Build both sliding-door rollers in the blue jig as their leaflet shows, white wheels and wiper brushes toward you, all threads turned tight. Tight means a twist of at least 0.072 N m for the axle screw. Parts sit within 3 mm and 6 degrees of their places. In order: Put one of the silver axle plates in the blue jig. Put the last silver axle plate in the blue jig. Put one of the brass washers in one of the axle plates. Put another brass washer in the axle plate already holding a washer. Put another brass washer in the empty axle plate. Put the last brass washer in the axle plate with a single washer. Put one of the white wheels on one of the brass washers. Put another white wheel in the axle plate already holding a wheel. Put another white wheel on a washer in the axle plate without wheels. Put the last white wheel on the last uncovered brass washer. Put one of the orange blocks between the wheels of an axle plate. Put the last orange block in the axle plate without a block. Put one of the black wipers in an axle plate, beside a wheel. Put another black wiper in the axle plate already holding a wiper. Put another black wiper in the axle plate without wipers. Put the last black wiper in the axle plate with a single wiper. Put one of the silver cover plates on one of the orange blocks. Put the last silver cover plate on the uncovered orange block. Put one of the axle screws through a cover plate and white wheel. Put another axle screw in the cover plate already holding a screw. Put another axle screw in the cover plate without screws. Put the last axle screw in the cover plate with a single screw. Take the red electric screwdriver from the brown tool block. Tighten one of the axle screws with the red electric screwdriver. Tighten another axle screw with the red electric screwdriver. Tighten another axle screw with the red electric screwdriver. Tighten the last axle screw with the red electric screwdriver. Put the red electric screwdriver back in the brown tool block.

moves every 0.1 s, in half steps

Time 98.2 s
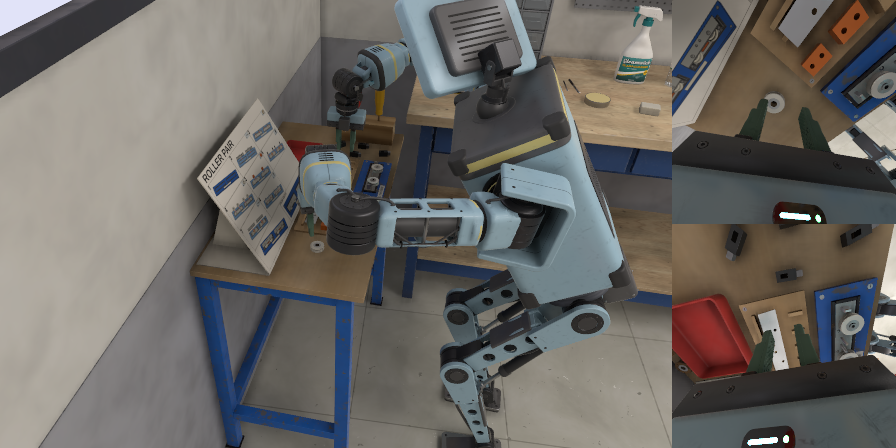C538 R509724637500600500598500481029e576653673 L492728537500600500597500526044e510662463

L481514477500488500500
L490514488500492500500
L495512494
hold
L500502500
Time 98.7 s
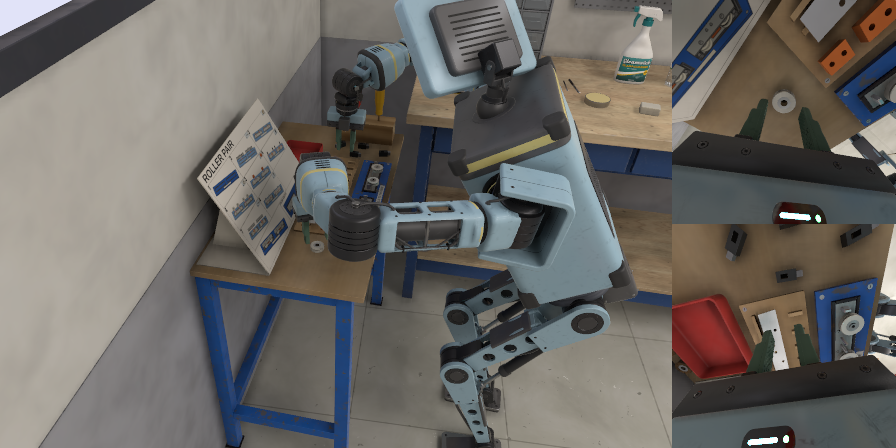C538 R509724637500600500598500481029e576653673 L490730535500600500595500531044e510664460

hold
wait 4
L500512500e500498503
L500524503
L500528503499500498500
L500526500
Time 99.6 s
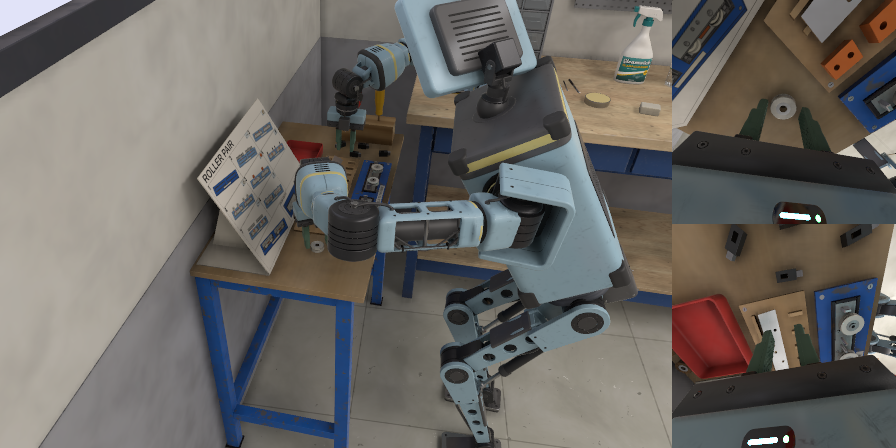C538 R509724637500600500598500481029e576652673 L490735535501600500595499531044e510665461

L500518500
L500512500
hold
hold
L500500500500500500488
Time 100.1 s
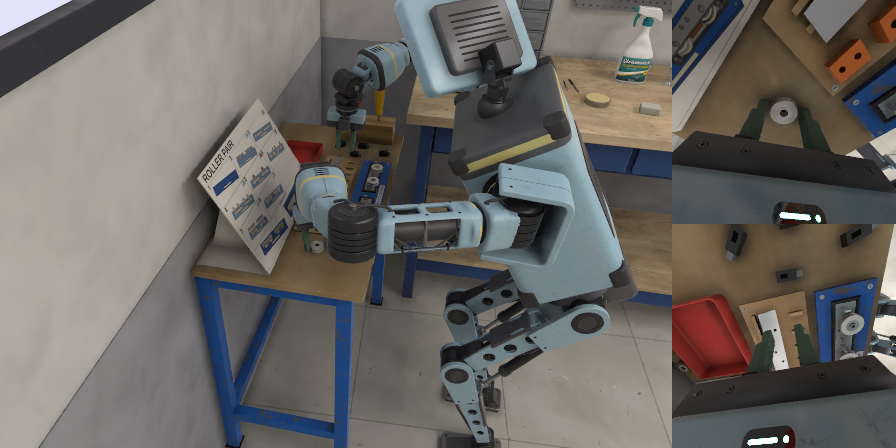C538 R509724637500600500598500481029e576652673 L490737535501600500595499531042e509667461

hold
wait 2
L500498500
L500484500
L501470502
L504460505
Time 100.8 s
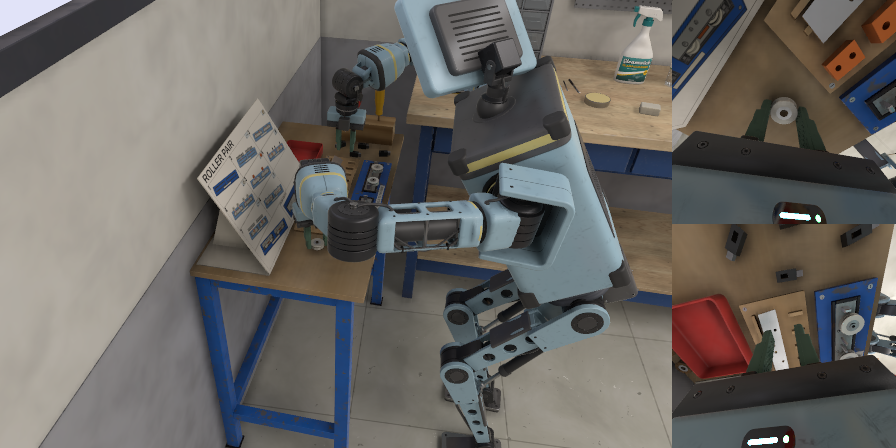C538 R509724637500600500598500481029e576652673 L490734535501600500595499531035e510665461

L509460511500502500500
L519466523500510500500
L529474536500516500500
L540484553500518500500
L551494567500520500500
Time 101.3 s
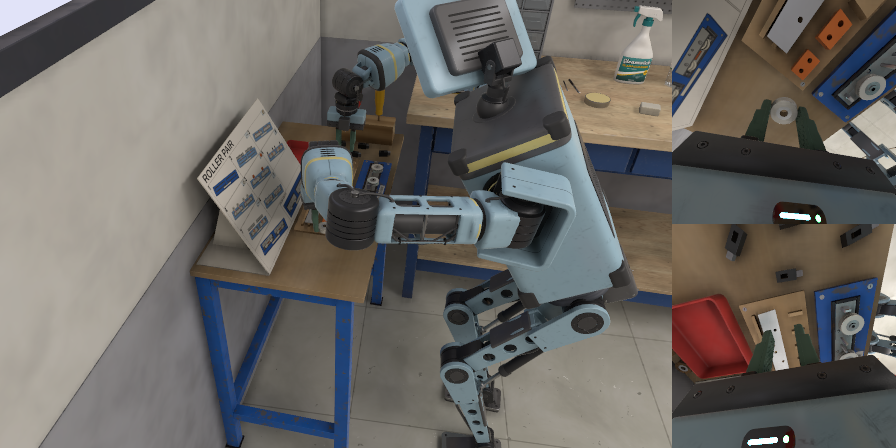C538 R509724637500600500598500481029e576652673 L496726543500600500598500521035e509662467

L560498575500520500500e495492568
L564498580500520500500e498492578
L562498581500520500500e502496576
L561498579502520499500e506500577
L557498575502520499500
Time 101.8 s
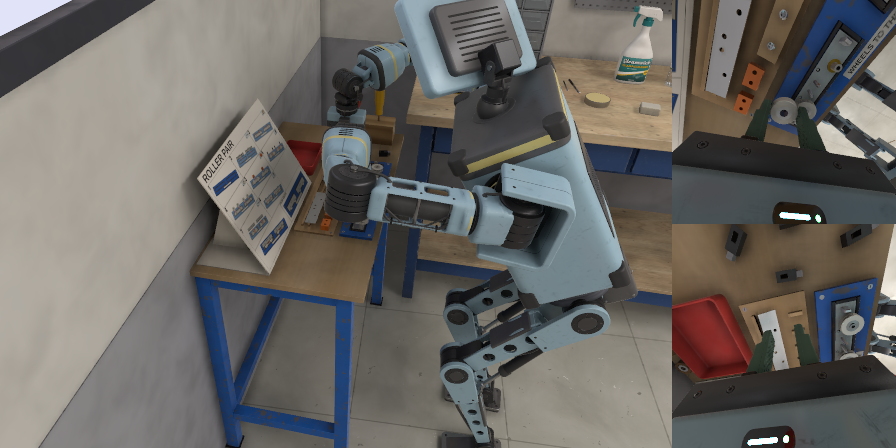C538 R509724637500600500598500481029e576653673 L511726562500600499600500505035e509660487

L552498568503520500500
L545504556501520502500
L534504542500520500500
L521508527500520500500
L512510516500518500500
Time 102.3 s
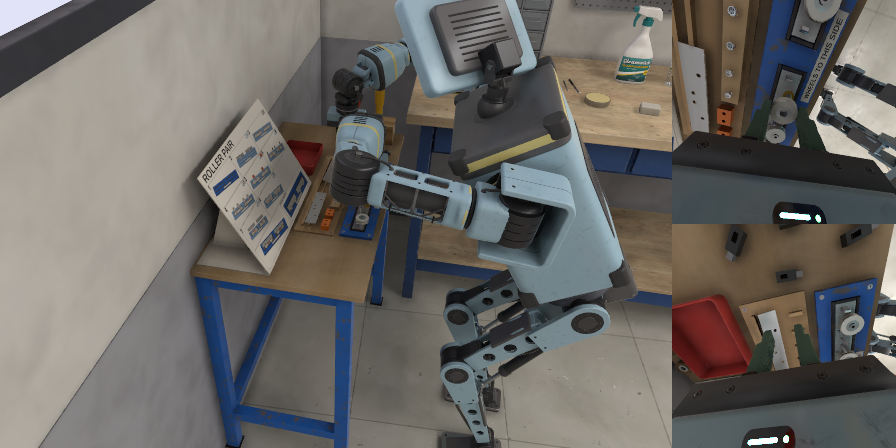C538 R509724637500600500598500481029e576652673 L523726577500600500599500484035e511662501

L506512508500510500500
L502510503
L500506500
hold
hold
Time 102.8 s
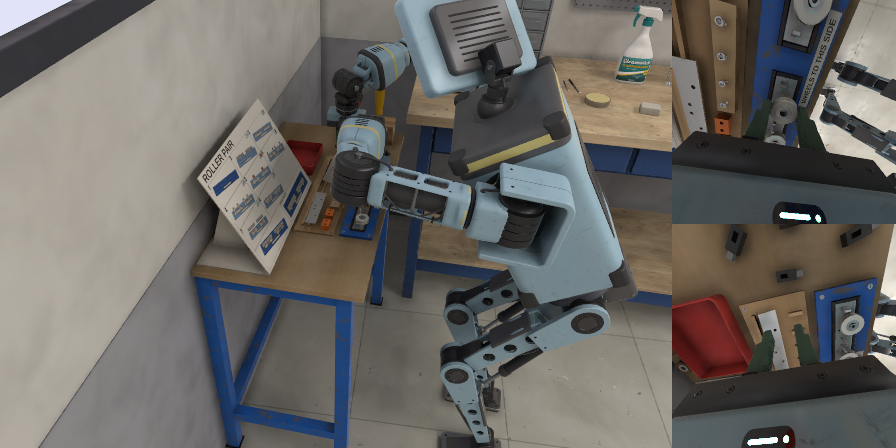C538 R509724637500600500598500481029e576652673 L524728578500600500598500480035e511663503

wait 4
L501500502
L504502502503502500500
hold
L502502499500500500500
L500504500
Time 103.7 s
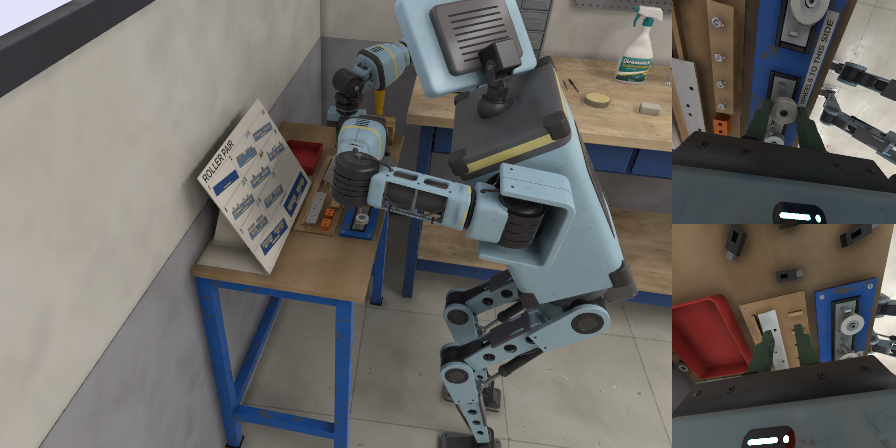C538 R509724637500600500598500481029e576652673 L524729579500600501598500479035e511663502

L500506500
L500508500
L500508500
L500508500
L500508500
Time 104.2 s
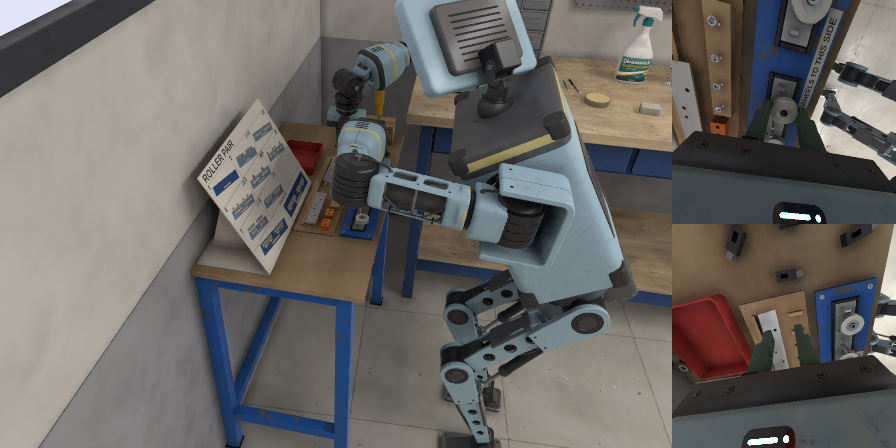C538 R509724637500600500598500481029e576652673 L524731579500600500598500479035e511664503

L500510500
L500510500
L500508500
L500508500
L500506500
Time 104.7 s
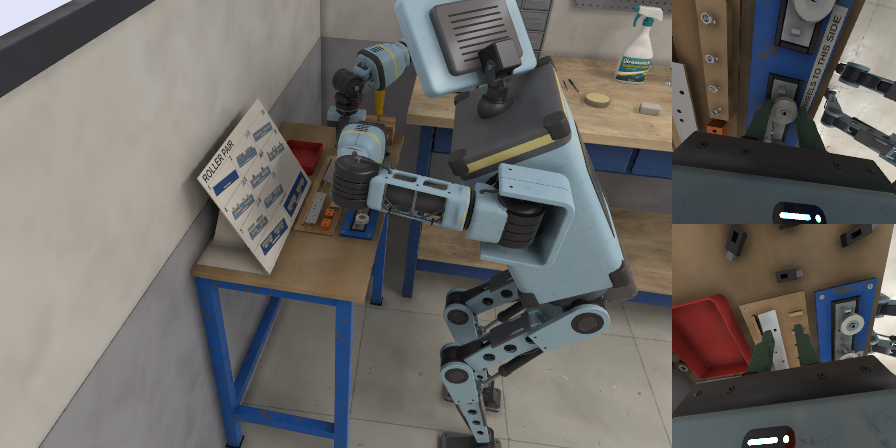C538 R509724637500600500598500481029e576652673 L524733579500600500598500479035e511666503

hold
hold
L500500500500500500510
L500500500500500500508
hold
hold
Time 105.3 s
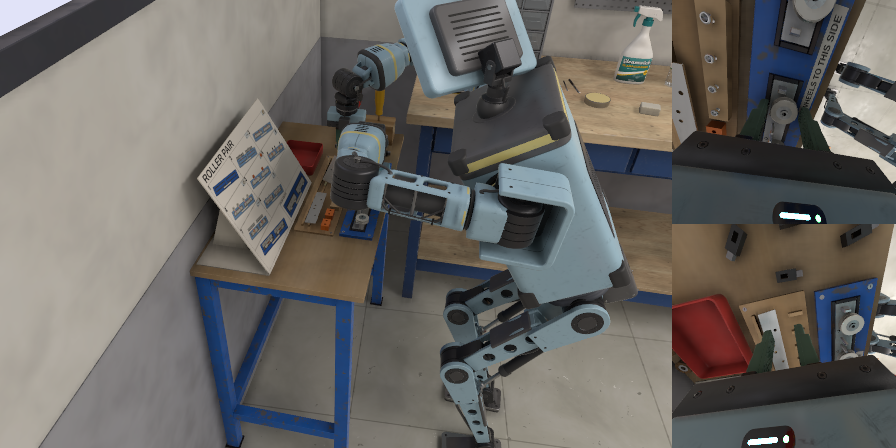C538 R509724637500600500598500481029e576652673 L524733579500600500598500479043e511666503

L500492500
L502478499
R498500491 L504470492
R497500477 L508468478
R492500455 L515470455
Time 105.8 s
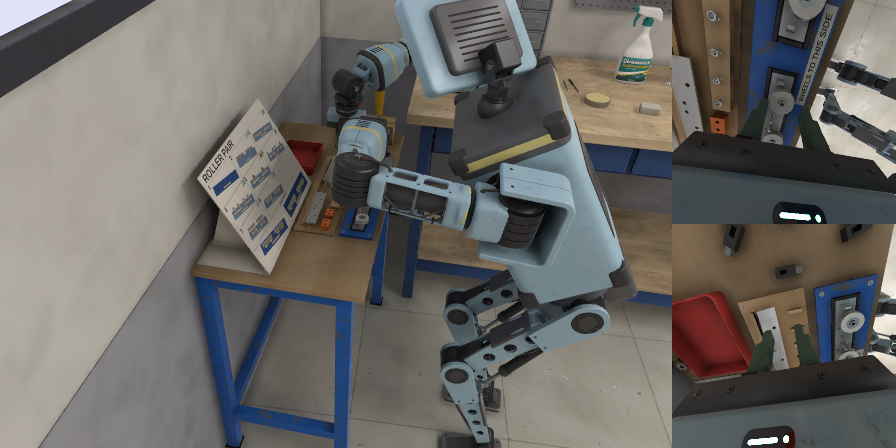C538 R509724635500600500598500481029e574652672 L525728576500600500598500479043e511663500

R488502433 L523474430
R484502413 L528478411500500500486e488474425
R483502401e441488452 L532480403e492474417
R483502396e439488446 L533484404e499480419
R483502396e440490441 L531486414
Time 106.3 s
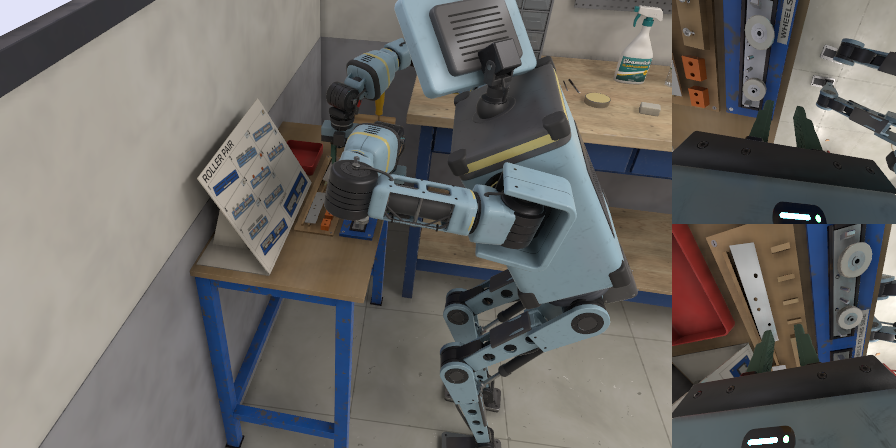C538 R505725612500600501598500481029e561650661 L533722554499600501598501479029e509656481

R482504397e440494435 L526494430
R480502395e442498431 L517500448
R482502397e447502430 L511506468
R483502398499500498500e450500425 L505508483
R484502403 L502508493499500498500
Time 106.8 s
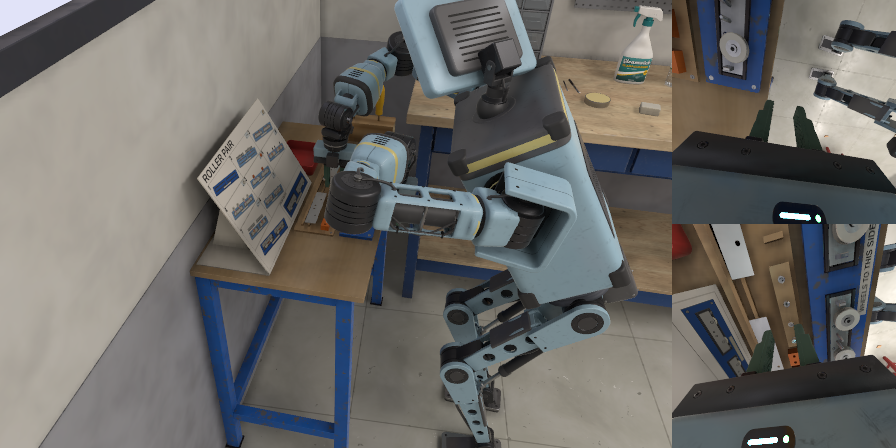C538 R501725584500600501598500481029e546649642 L537722542500600501598501479029e509656470

R485504414 L500506497
R488508433
R491512453
R494512474
R497512487
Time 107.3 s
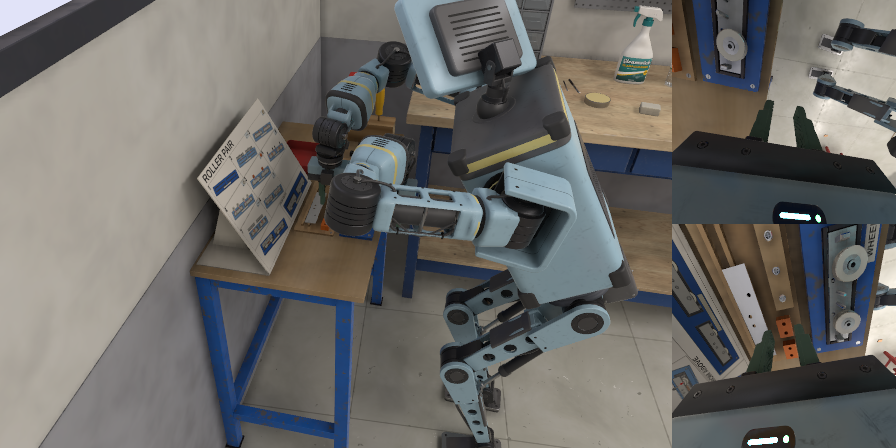C538 R498728568501600501598500481029e540652629 L538723542500600500598500479029e509656470

R498508494
R499504498
hold
hold
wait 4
R501510502
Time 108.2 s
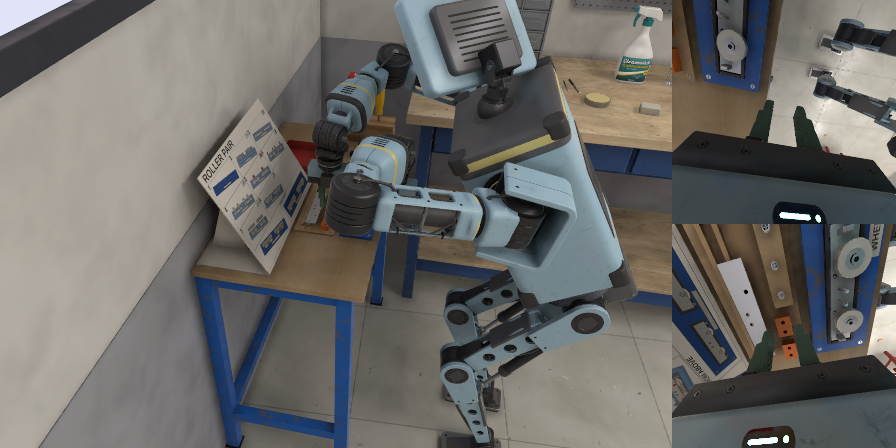C538 R498729567500600501598500481029e539652628 L538723542500600500598500479029e509656470

R501522502
R500526500
R500522500503502500500
R500516500
R500510500500500500500
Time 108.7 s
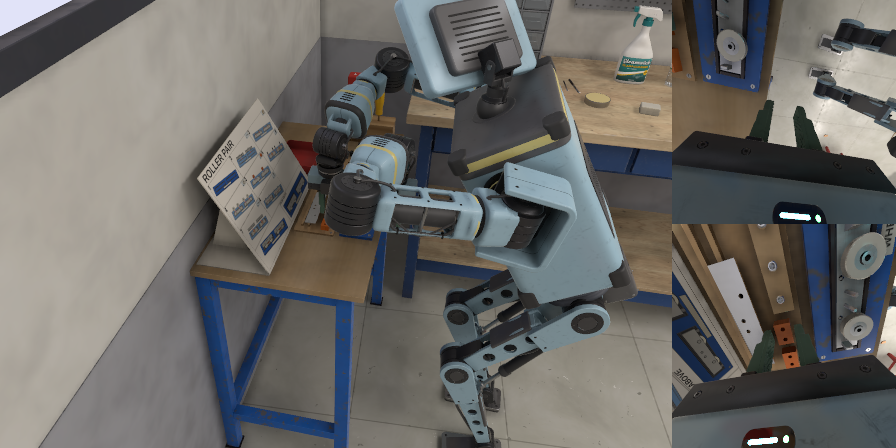C538 R498734567500600502598500480029e539655628 L538723542500600500598500479029e509656470

R500506500
hold
R500500500
R500500500500500500489
hold
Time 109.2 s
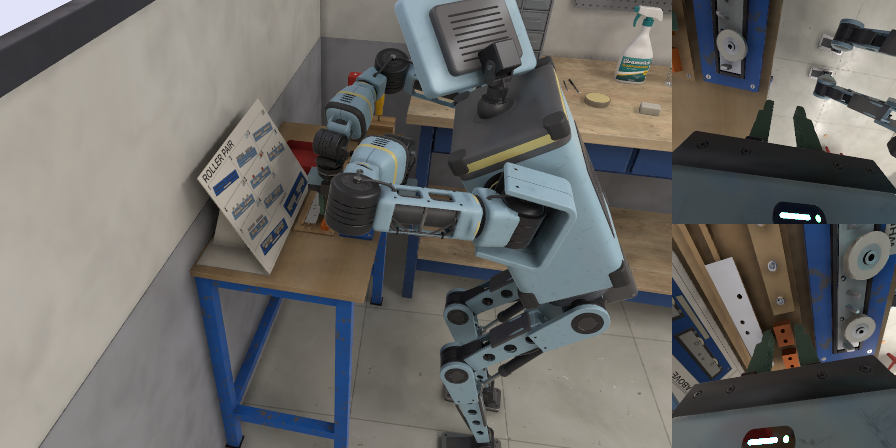C538 R498735567500600501598500480028e538656628 L538723542500600500598500479029e509656470

hold
hold
R500496500
R500484500
R501472502
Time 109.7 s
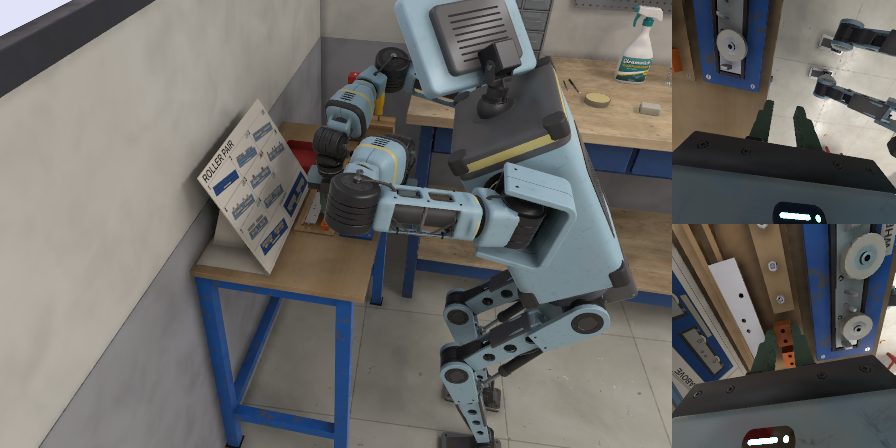C538 R498733567500600501598500480022e539655628 L537723542500600500598500479029e509656470

R505464506
R508464514e511474514
R520470528e518474529
R531480545e526476546
R541488564
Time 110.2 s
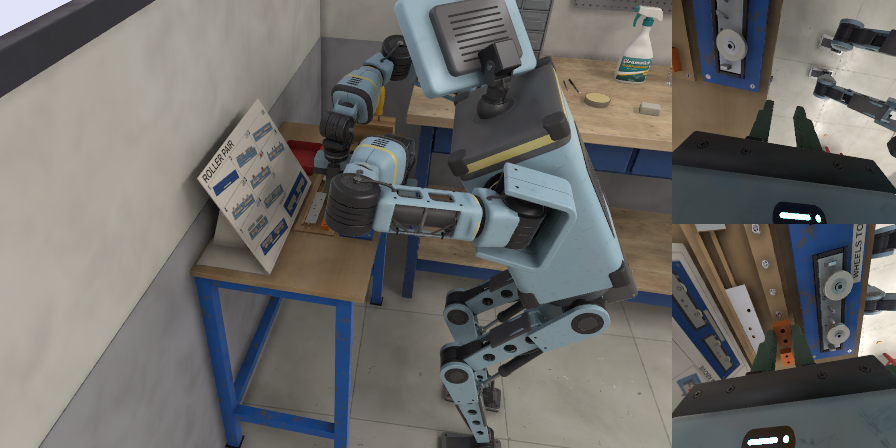C538 R503725575500600501598500480022e543649635 L537723542500600500598500479029e509657470

R550494578
R556498586
R559498586
R557496585
R557498585e573498575 L498500501
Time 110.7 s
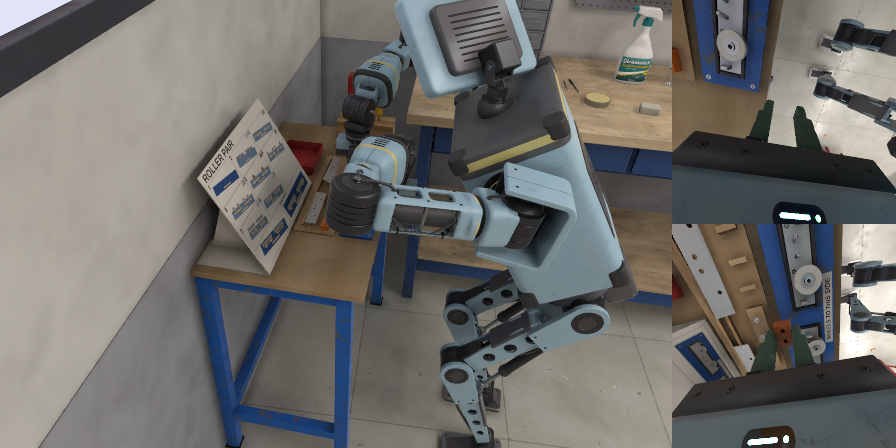C538 R516724596500600501598500480022e558647657 L538723542500600500598500479029e509656470

R553498583e574498567 L487500506
R549498574e572502558 L472502510
R539500558 L451504516
R530504547 L431504522
R518506532500500500500 L414502527
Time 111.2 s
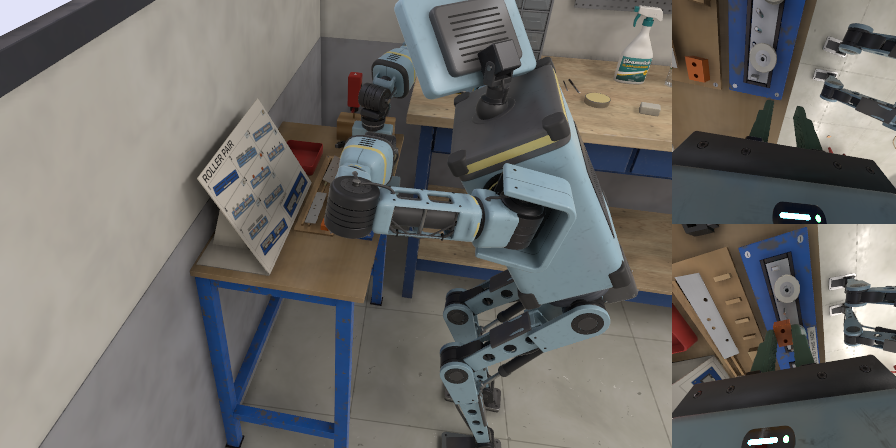C538 R528724615500600501598500480022e575649671 L525723546500600500598500479029e509658470

R512512518 L407504531
R506512508 L405506532e498506520
R501510504 L408506530
L417506528
R500502500 L433508522
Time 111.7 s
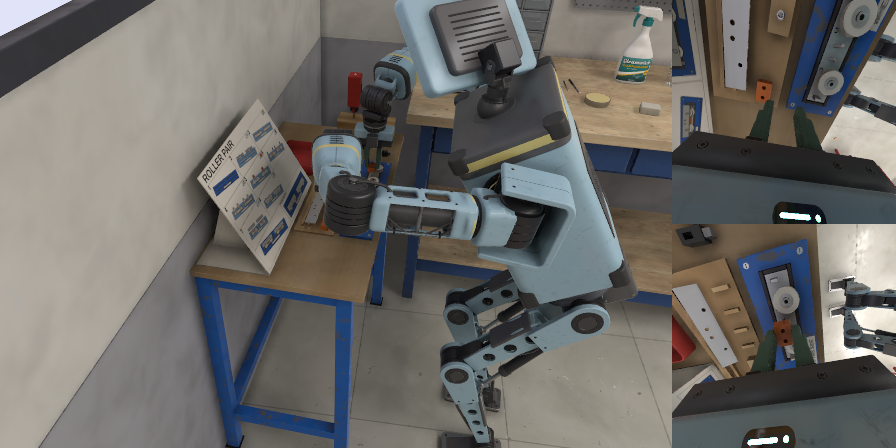C538 R529727617500600501598500480022e577650673 L503725553501600500598499479029e508661476

L451510516
L468512511
L482514507
L493512503
L498506501
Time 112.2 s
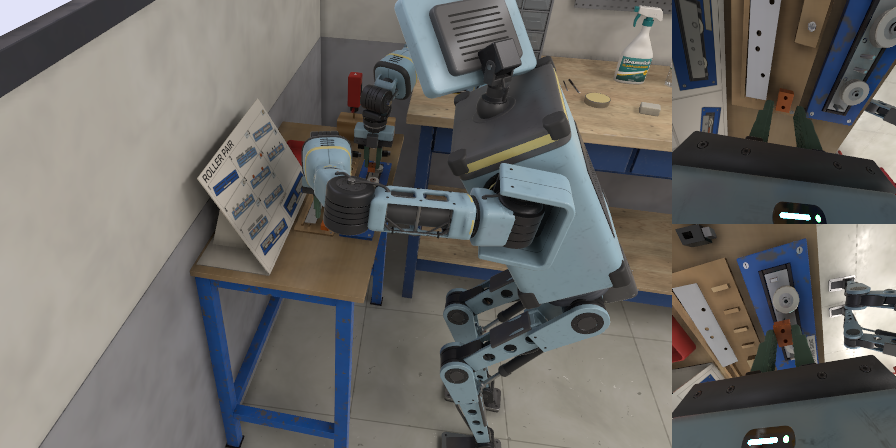C538 R529727616500600501598500480022e577650673 L495728556500600500598500479029e508664479

hold
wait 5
R500502500500502500500
R502504499
R503506500
R501506502
